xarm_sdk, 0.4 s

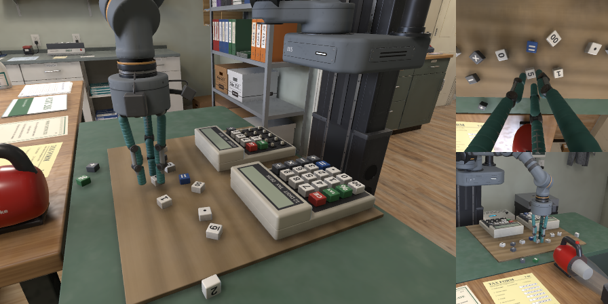R 605 162 43, 0 1 -100, -69 72 0, 27. Camera 663 676 328, -37 -83 -43, -91 41 0
arm.set_servo_cartesian([605.4, 162.4, 43.3, 179.9, 0.4, -136.0])
arm.set_gripper_position(177)

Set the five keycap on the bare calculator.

arm.set_servo_cartesian([535.1, 136.8, 92.4, 179.7, 0.3, -161.0])
arm.set_gripper_position(153)
